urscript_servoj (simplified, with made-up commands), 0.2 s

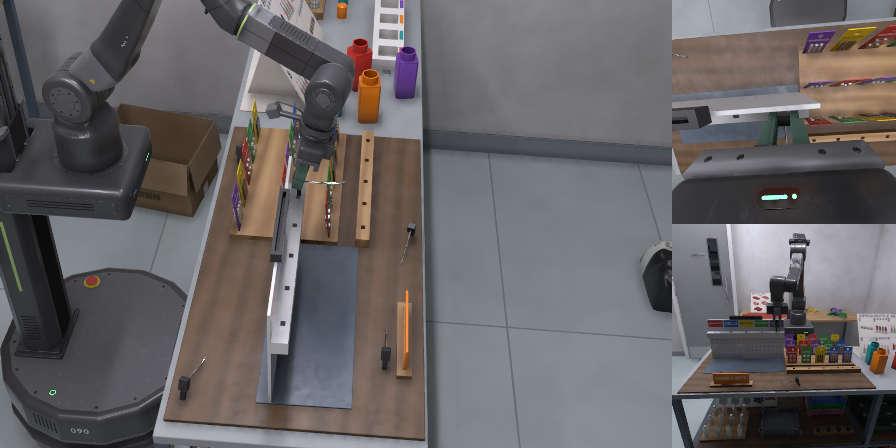R joints 14 43 69 -3 81 167, 551 -198 235, -23 0 -97, -1 100 0, 17. Torso joints 502. Base. Camera 651 -1558 1375, -1 73 -68, 100 5 4
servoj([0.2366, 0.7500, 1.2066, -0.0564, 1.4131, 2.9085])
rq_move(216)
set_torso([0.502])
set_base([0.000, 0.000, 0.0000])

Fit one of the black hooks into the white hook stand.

servoj([0.2448, 0.7410, 1.2291, -0.0459, 1.3771, 2.8977])
rq_move(233)
set_base([0.000, 0.000, 0.0004])
